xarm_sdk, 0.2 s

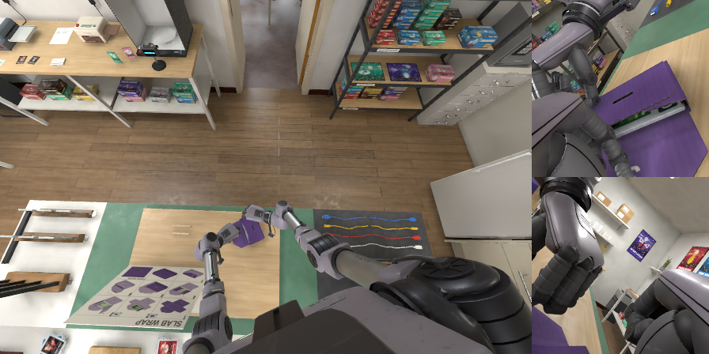R 365 46 54, 34 48 -81, 46 66 59, 5, tips 14 21 108, 22 42 64, 5 40 64, -11 38 59, -27 36 54. L 293 121 19, 3 -10 -99, -33 94 -10, 9, tips 15 -17 108, 20 -39 113, 5 -44 74, -11 -40 66, -27 -38 60. Base. Camera 210 -19 1026, 31 -12 -94, -36 -93 0
right.set_servo_cartesian([365.1, 45.7, 53.7, 143.8, 0.1, 144.9])
right.set_gripper_position(45)
right.move_thumb(14.2, 21.0, 107.7)
right.move_index(21.7, 42.0, 63.8)
right.move_middle(5.0, 40.3, 63.7)
right.move_ring(-11.3, 37.8, 58.5)
right.move_little(-26.9, 36.4, 54.2)
left.set_servo_cartesian([292.9, 121.1, 19.1, -174.0, 0.0, -160.6])
left.set_gripper_position(83)
left.move_thumb(15.1, -17.2, 108.3)
left.move_index(20.0, -39.3, 113.5)
left.move_middle(5.0, -43.8, 74.3)
left.move_ring(-11.3, -40.3, 66.4)
left.move_little(-27.0, -37.6, 59.6)
base.move(0.0, 0.0, 0.0)

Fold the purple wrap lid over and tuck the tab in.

right.set_servo_cartesian([361.9, 45.9, 53.2, 143.0, -0.1, 144.9])
right.set_gripper_position(70)
right.move_thumb(14.9, 17.8, 107.9)
right.move_index(21.7, 42.0, 64.0)
right.move_middle(5.0, 40.3, 63.4)
right.move_ring(-10.8, 37.2, 59.0)
right.move_little(-27.1, 35.9, 54.5)
left.set_servo_cartesian([292.3, 120.2, 18.5, -173.6, 0.0, -160.6])
left.set_gripper_position(79)
left.move_thumb(16.0, -18.3, 108.0)
left.move_index(20.1, -39.0, 113.3)
left.move_middle(5.0, -43.8, 74.6)
left.move_ring(-11.3, -40.3, 66.7)
left.move_little(-27.0, -37.6, 60.0)
base.move(-0.1, 0.1, 0.0)
